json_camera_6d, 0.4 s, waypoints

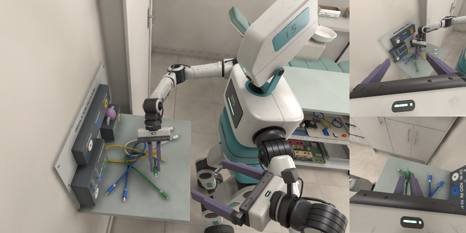R -80 214 957, 4 99 14, -99 5 -9, 16. L 100 166 613, -70 -14 70, 68 -43 59, 128. Base. Camera 996, 10 -67 -74
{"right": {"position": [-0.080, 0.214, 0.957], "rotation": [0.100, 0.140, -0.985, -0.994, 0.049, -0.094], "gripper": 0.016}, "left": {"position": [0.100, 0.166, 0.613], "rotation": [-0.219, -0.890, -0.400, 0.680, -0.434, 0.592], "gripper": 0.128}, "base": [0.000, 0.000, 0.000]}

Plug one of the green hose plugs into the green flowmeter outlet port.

{"right": {"position": [-0.135, 0.190, 0.956], "rotation": [-0.251, 0.047, -0.967, -0.943, -0.240, 0.233], "gripper": 0.000}, "left": {"position": [0.100, 0.166, 0.613], "rotation": [-0.219, -0.890, -0.400, 0.679, -0.434, 0.592], "gripper": 0.128}, "base": [0.000, 0.000, 0.000]}
